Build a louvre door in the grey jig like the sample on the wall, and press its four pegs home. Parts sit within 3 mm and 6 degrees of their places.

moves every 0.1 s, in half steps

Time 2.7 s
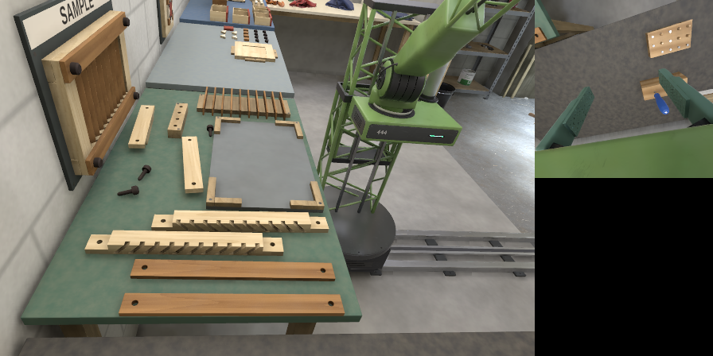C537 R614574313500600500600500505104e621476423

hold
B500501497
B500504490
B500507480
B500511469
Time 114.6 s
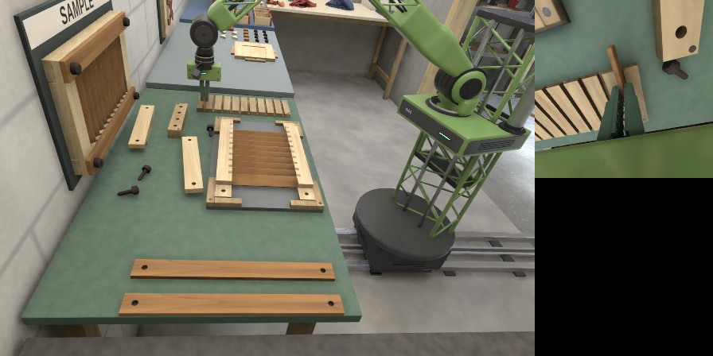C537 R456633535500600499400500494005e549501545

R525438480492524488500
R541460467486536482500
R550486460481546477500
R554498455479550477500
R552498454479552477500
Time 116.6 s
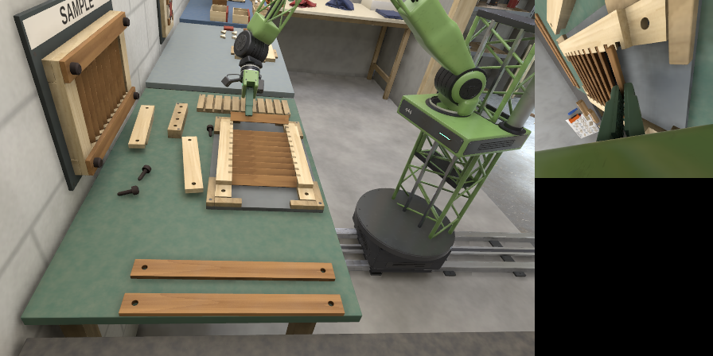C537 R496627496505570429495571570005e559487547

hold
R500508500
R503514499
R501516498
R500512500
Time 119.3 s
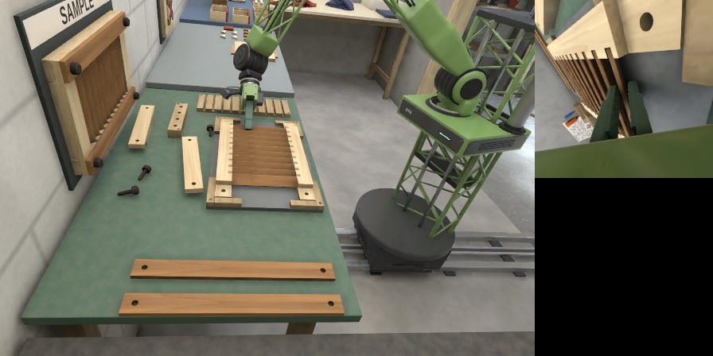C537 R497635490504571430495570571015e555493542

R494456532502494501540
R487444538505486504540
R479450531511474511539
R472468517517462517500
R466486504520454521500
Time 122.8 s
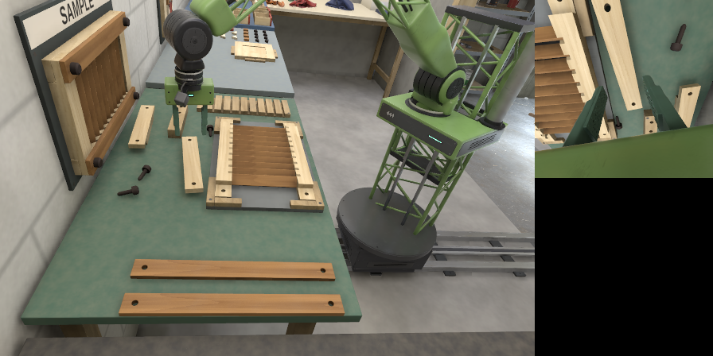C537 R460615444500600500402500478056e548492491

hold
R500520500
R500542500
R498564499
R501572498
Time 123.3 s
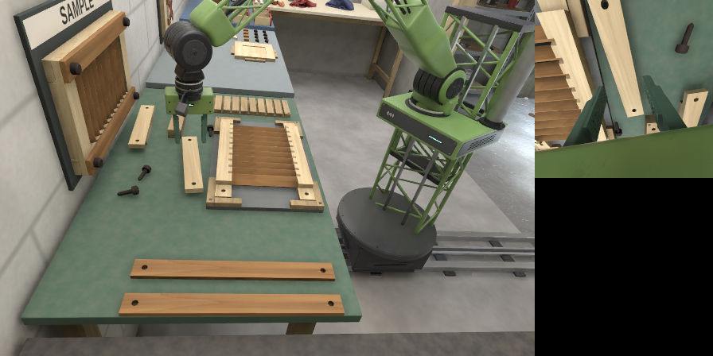C537 R460622444500600500402500478056e545496489

R501576498
R500568500
R500554500
R500536500
R500518500
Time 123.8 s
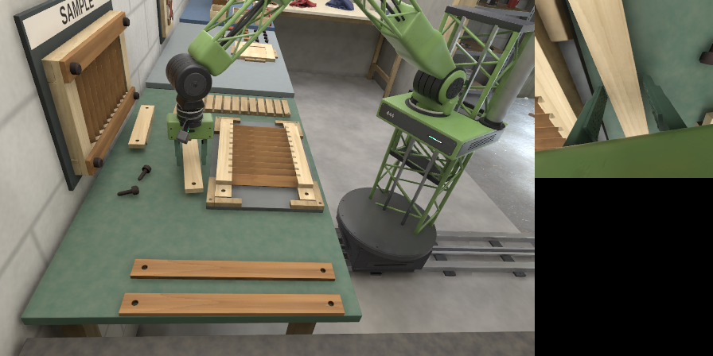C537 R460639444500600500402500478056e540504487

R500506500
hold
R500498500500500500460
R500500500500500500460
R500500500500500500460
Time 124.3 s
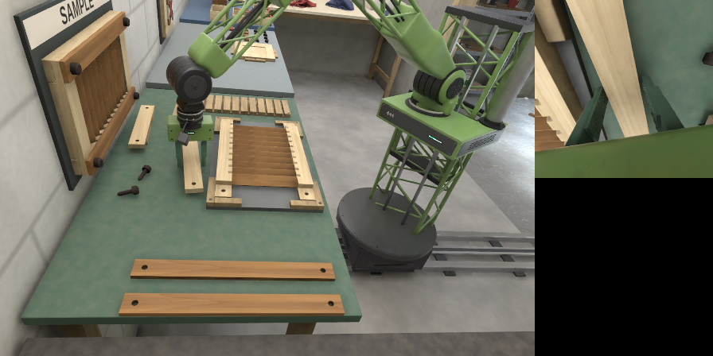C537 R460639444500600500402500478047e540504487

R500500500500500500460
R500500500500500500490
R500500500500500500490
R500500500500500500490
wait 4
R500476500
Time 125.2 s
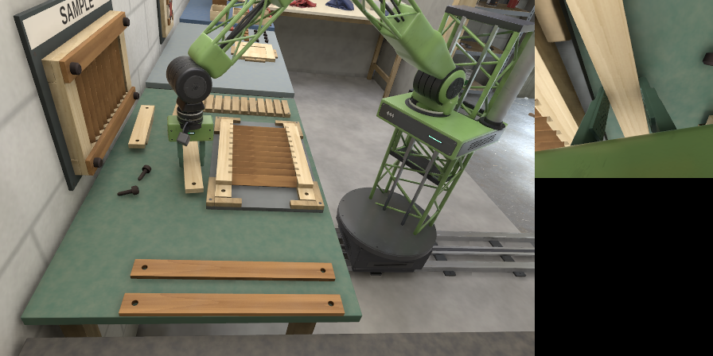C537 R460639444500600500402500478044e540505486

R503452499500498500500
R516434491500488500500
R533434481500474500500
R552454471500458500500
R568480464500448500500
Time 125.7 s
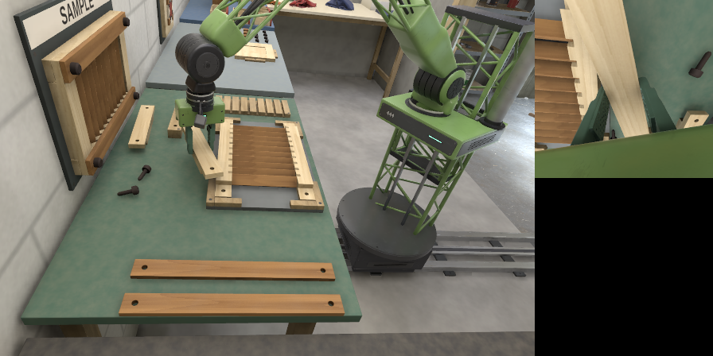C537 R469625439499600500411499455044e548494487

R572498459501444498500
R572496459501442498500
R571494461500442500500
R574496460500444500500
R574494460500444500500
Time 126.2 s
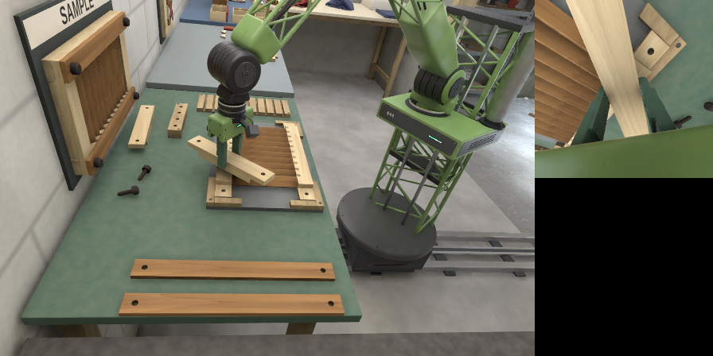C537 R488624428500600500447500415044e559487480

R572496459501444498500
R571496461501444498500
R571498461500444500500
R568502464500446500500
R560510468500452500500
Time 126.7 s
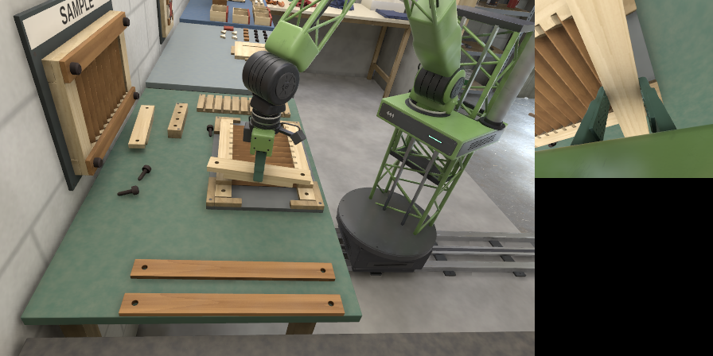C537 R507624418499600500496500400044e570482473

R539528479501470498500
R519538490501486498500
R503528497
hold
R500496500
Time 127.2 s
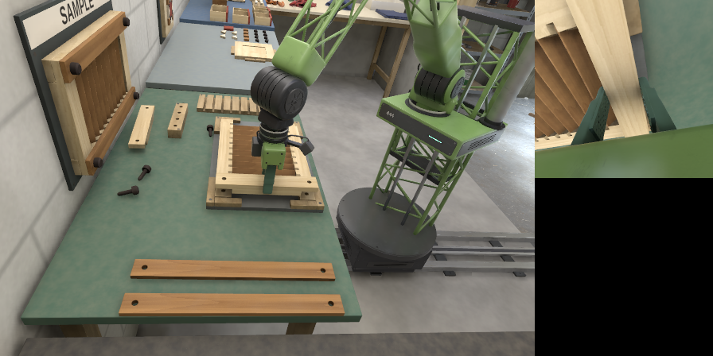C537 R511630416500600501507501400044e571484469

hold
R500502500
R502506501
R503514499
R501516498
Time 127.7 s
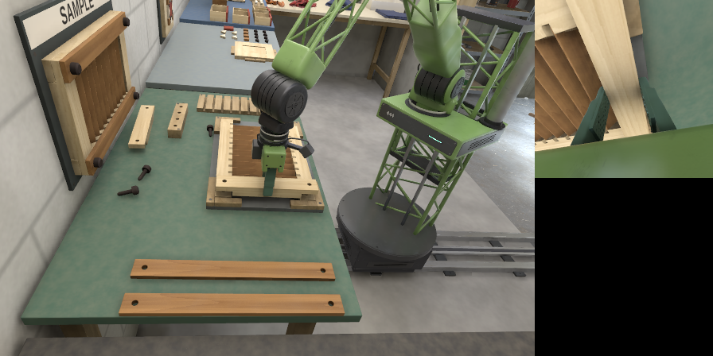C537 R511632415500600501506501400044e571485468

R500514500
R497508501
R496504500
R499502504
R502500505
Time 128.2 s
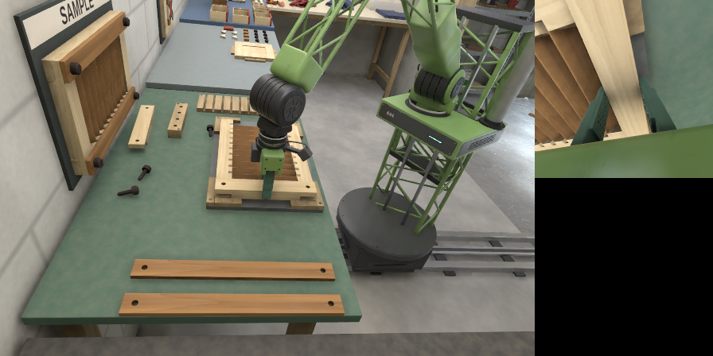C537 R511634416500600501506501400044e570486468

R501504503
R500510500
R500510500
R500508500
R500506500
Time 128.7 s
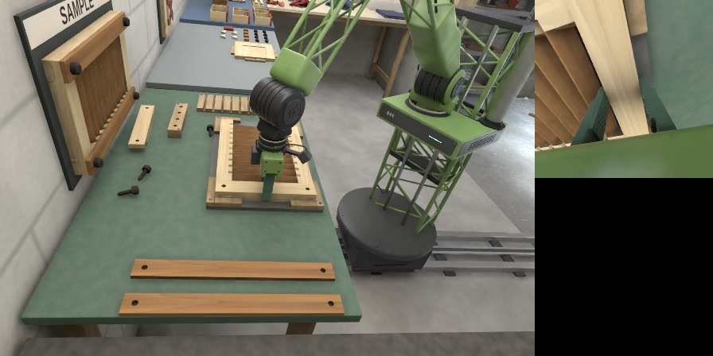C537 R511636416500600501506501400044e569487467

R500506500
hold
R500502500500500500500
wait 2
R500502500500500500510
R500502500500500500506
hold
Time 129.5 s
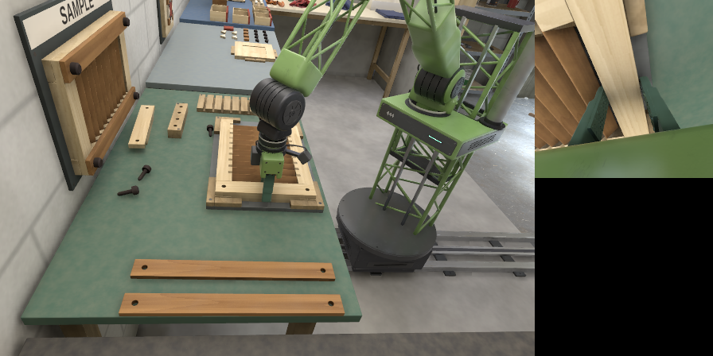C537 R511637416500600500506500400050e569487467

hold
hold
hold
R500490500
R500472500
R500452500
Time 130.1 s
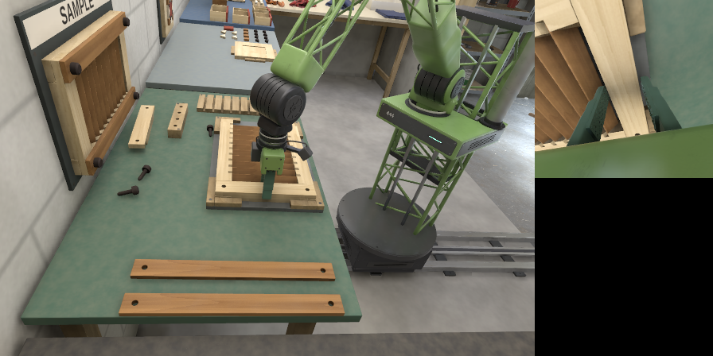C537 R511633416500600500506500400050e570486468

R500438500
R500430500
R500428500
R500436500
R500450500
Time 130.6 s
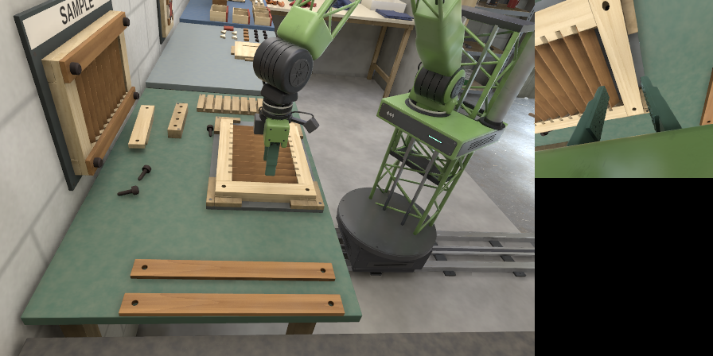C537 R511615416500600500506500400050e576477473

R500470500
R500488500
hold
R500500500
hold
B496502497
B487507489
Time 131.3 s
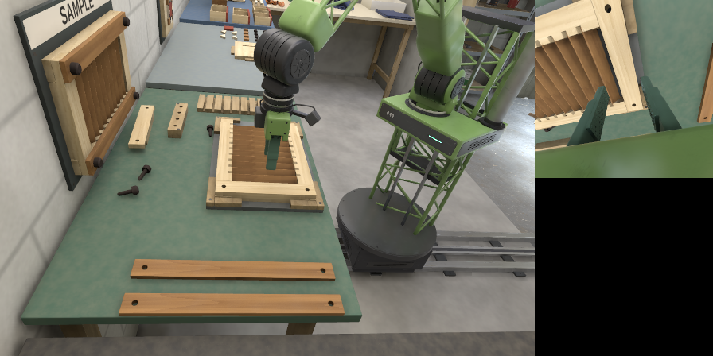C537 R511612417500600500506500400050e578475475

B474515479
B461521470
B453524463
B449525460
B451522462
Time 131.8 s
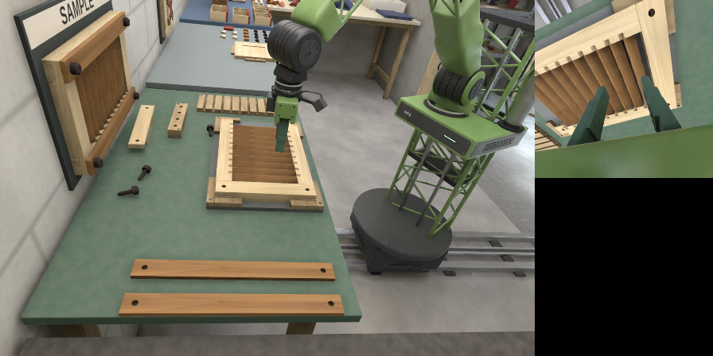C537 R519612439500600500495500400050e591475489

B457518467
B468512475
B481506486
hold
R499502497
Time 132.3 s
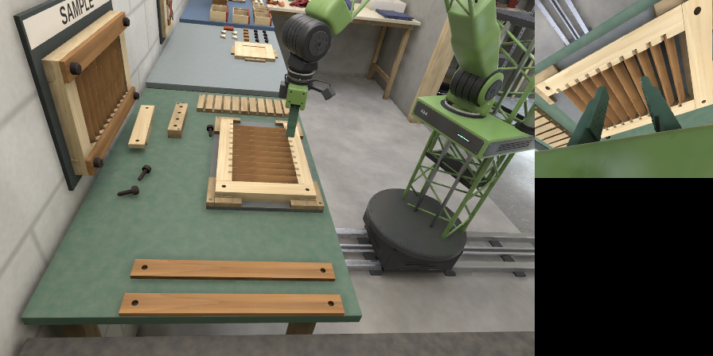C537 R526612455500600500487500401050e602475499

hold
hold
hold
hold
R478500506500498504540
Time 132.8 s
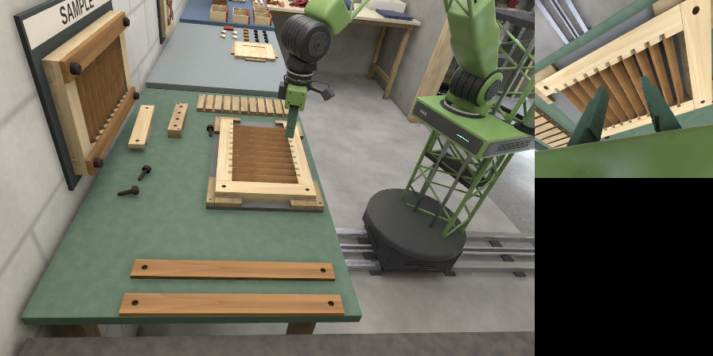C537 R525612454500600500487500401050e602475499

R452500513500496511540
R425500520500494517540
R411498525498494521540
R398498529499494523500
R391500530501492524500
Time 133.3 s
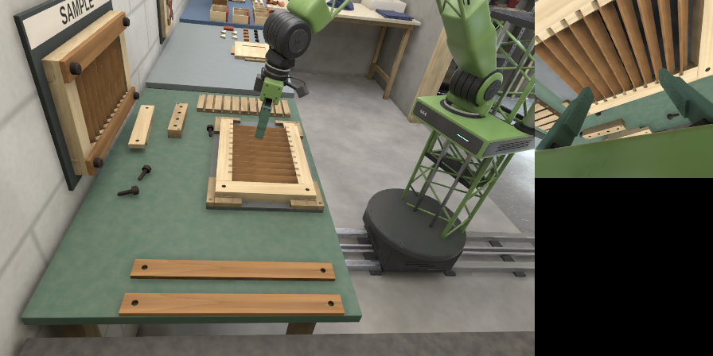C537 R502612461483599500493498400104e596478502

R389500531501492526500
R389498531499492525500
R389496530498492527500
R388498529500492528500
R389496530501492526500
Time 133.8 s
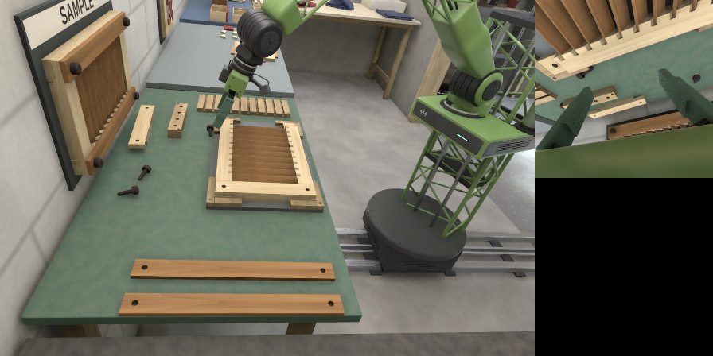C537 R472611469461592497501498400104e586486508

R389496530499492525500
R389496530498490527500
R389494531500490528500
R389494530500492528500
R389496530501492526500
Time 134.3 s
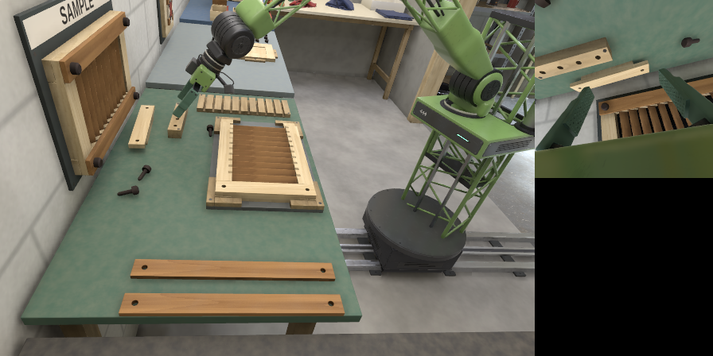C537 R443610477441580493510499400104e574497513

R393500527499492525500
R399508523499494523500
R414528511500496515500
R433546502499498508500
R449548497
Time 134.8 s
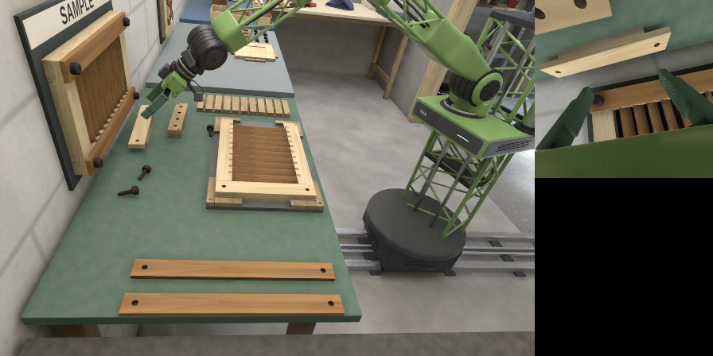C537 R420617481431572490514500401104e562514516

R465536497
R482520497
hold
hold
hold
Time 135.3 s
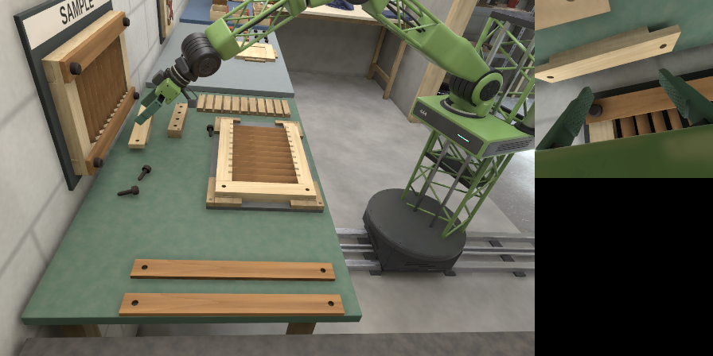C537 R417621480431571490514500401104e558521516

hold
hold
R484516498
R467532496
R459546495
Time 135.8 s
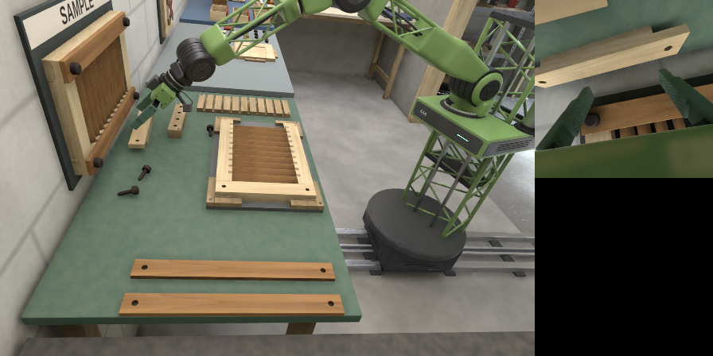C537 R412625480431572490514500401104e556526516

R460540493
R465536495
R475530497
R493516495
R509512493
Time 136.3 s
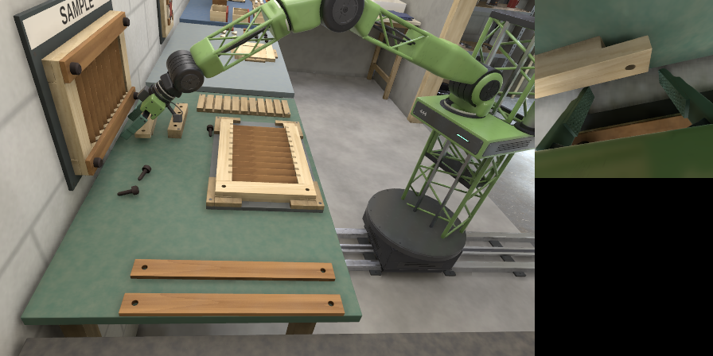C537 R406633478431571490514500401104e550539515

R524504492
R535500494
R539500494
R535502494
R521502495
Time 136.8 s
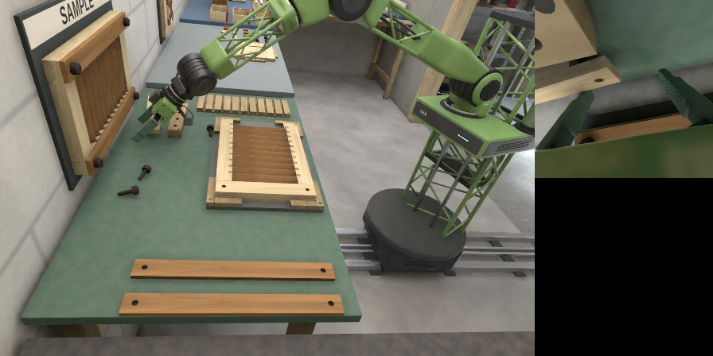C537 R415633477430571490514500401104e554531513

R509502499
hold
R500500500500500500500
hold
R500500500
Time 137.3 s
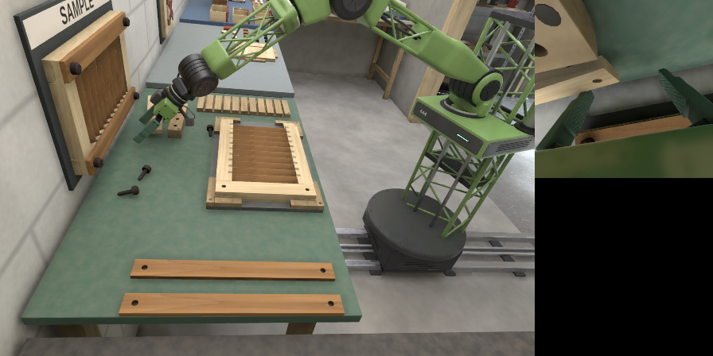C537 R415633477430571490514500401104e555530513

R502496501
R506480502
R512460503
R530442505
R549436506
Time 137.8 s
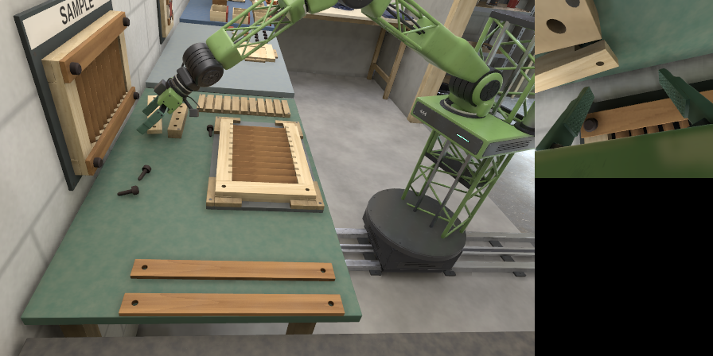C537 R420624478430571490514500401104e558523514

R564424512
R571422517
R574420520
R576424521
R572428520
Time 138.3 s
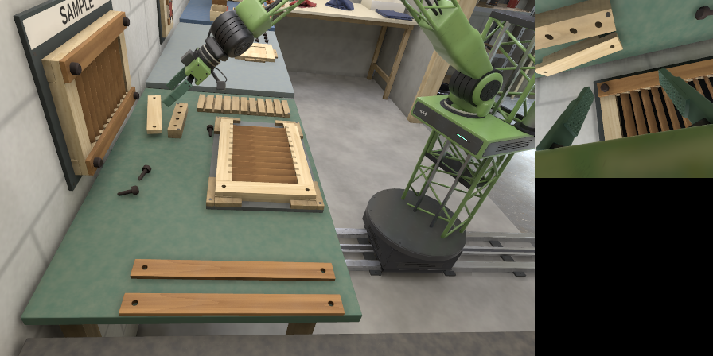C537 R439603482430571490514500401104e573496518

R565434519
R554448517
R539462511
R519482505
hold
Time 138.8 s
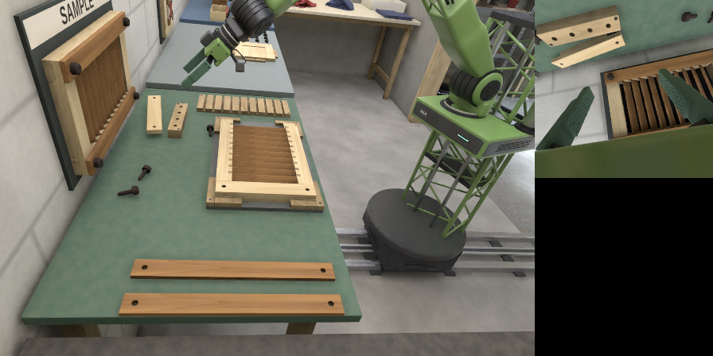C537 R449592485430571490514500401104e584482521

R500502500
hold
hold
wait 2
R498500499
hold
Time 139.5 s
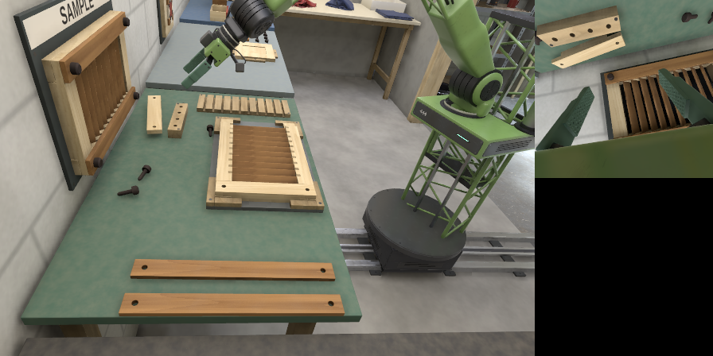C537 R449592485430571490514500401104e584482521

hold
hold
B502500500
B510497500
B524492501
B537488501
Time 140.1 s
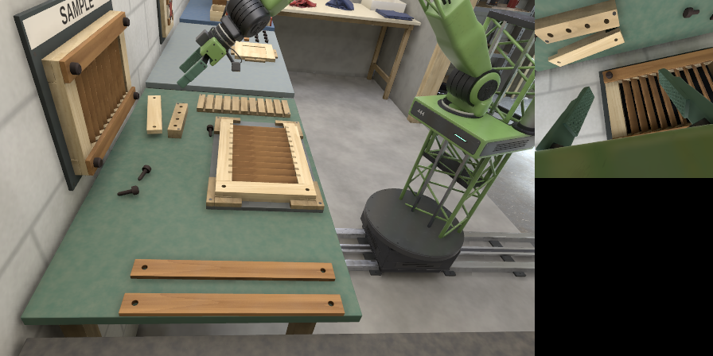C537 R445591485430571490514500401104e580482520

B544486502
B541487502
B530490501
B514495500
hold
